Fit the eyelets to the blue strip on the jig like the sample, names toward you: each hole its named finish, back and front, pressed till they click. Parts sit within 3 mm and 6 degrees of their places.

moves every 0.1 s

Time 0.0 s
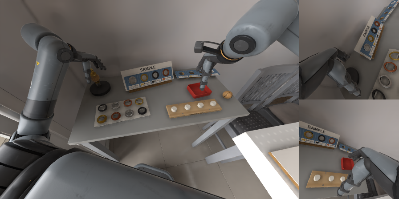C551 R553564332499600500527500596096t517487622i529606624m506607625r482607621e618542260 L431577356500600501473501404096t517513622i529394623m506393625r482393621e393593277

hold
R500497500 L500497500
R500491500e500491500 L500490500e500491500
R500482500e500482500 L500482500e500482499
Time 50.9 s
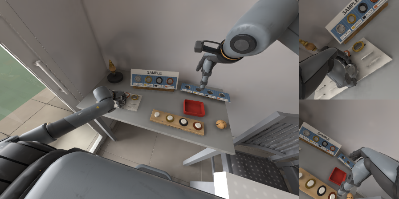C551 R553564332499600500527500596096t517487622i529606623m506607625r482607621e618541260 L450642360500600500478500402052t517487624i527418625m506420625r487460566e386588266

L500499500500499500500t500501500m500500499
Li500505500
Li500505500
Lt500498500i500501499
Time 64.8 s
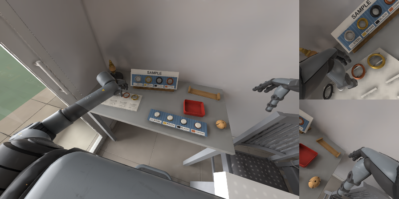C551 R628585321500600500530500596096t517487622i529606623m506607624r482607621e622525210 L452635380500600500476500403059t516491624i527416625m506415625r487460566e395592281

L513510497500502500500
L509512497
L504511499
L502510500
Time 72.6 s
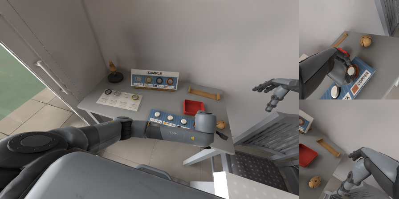C551 R628585321500600500530500596096t517487622i529606623m506607624r482607621e623526210 L574637315502600502444502417033t516478623i526428624m506429623r487460566e470606296

L499525500t501494500i500503500m500501501
Lr500500498
hold
L499524500r500500498
hold
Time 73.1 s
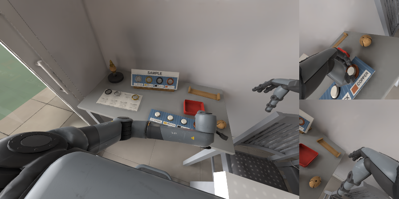C551 R628585321500600500530500596096t517487622i529606623m506607624r482607621e623526211 L574637315502600501444502417033t515478623i526428625m506429623r487460565e471606296

Lr500500499
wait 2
L498520500t502495499i500502499m500500501
L498514500t502498500i500501500m500499502r500500501e496501502
L493504503t502506501i501495500m500494502r500500503
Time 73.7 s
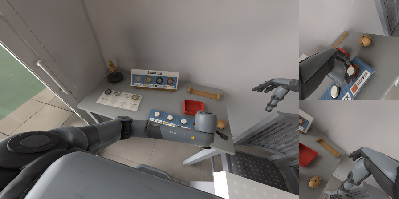C551 R628584321500600500530500596096t517487622i529606623m506607624r482607621e622525210 L573637315501600501444501417033t516477623i526427625m506428623r487460564e470605296

L483492508t502514501i501488500m500488502
L468487515t501517501i501486500m500484502
L456489520t500510500i501491500m500490500
R497499500 L449494523t500503500i500498500m500497500
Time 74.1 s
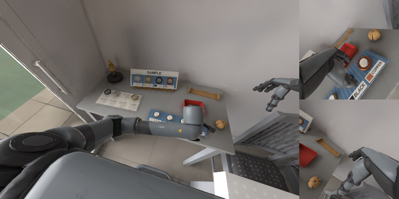C551 R628584321500600500530500596096t517487622i529606623m506607624r482607621e622525210 L558633321500600500444500417062t517492624i527414625m506413625r487460566e458606298

L448495523m500501500e451499504
R501501500 L450496523e452496503
L451497523e453495499
L450498523500499500500e455494495
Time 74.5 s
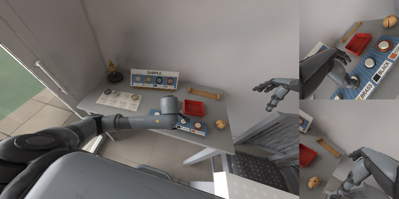C551 R628585321500600500530500596096t517487622i529606623m506607624r482607621e622525210 L536631331500600500444500417061t517492624i527415625m506415625r487460566e437606299

L449498523500497500500e456493492
L449499523499495501500e460492490
L449500523499493501500e462490488
L451501523500493500500e463489487
